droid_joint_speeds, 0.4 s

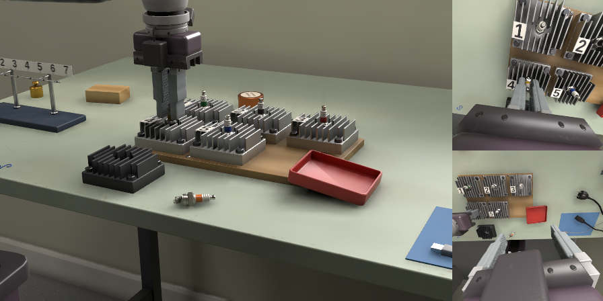R joints 10 14 37 102 0 27 -10, 394 -250 276, 0 0 -100, 0 -100 0, 94. L joints -29 59 33 68 -1 20 -158, 427 -13 69, 0 1 -100, -13 -99 0, 14. Torso joints 875. Camera -509 -449 379, 88 32 -35, 34 -94 -3

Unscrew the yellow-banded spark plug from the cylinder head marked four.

[0.00, 0.00, 0.00, 0.00, 0.00, 0.00, 0.00, 0.00, 0.00, 0.01, -0.01, -0.02, 0.02, 0.03, 0.94, 1.00, 0.000]
